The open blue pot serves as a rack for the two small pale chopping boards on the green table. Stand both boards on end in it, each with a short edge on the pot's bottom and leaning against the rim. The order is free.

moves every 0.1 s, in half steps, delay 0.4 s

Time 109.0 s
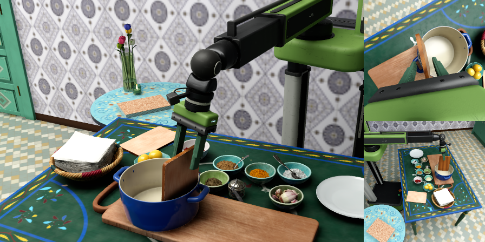C525 R492646499476597491428489569050e522581524

R515492600482518499500
R488496612482528493500
R464498618480536489500
R452498624478540485460
R444498627478542484460
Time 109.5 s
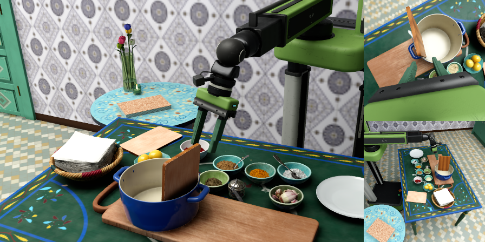C525 R504644518469593481431492572050e540581551

R442498628478542484460
R442496628478542484467
R442496626478542484500
R440494627478544484500
R440494627479544483500
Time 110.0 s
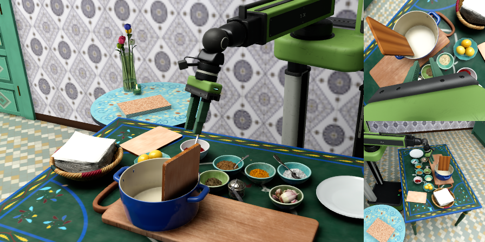C525 R496643540472592475451509587026e535581572

R441494629479544483500
R442492628478542484500
R442492626478542485500
R440492627478542485500
R440492627478544485500
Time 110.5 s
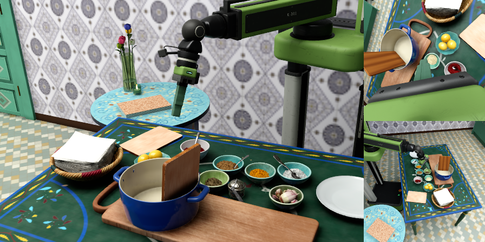C525 R484642567474591468481528594000e524581599

R440492627478544484500
R440490627478544484500
R441488624480542485500
R445490618480538485500
R454490599484532488500
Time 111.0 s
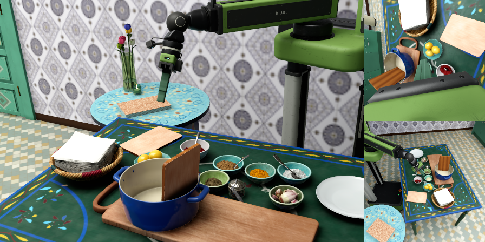C525 R472640593474588461514544589000e515581624

R465494574487526490500
R477496547
R489498525497508497500
hold
R499500503500502500500
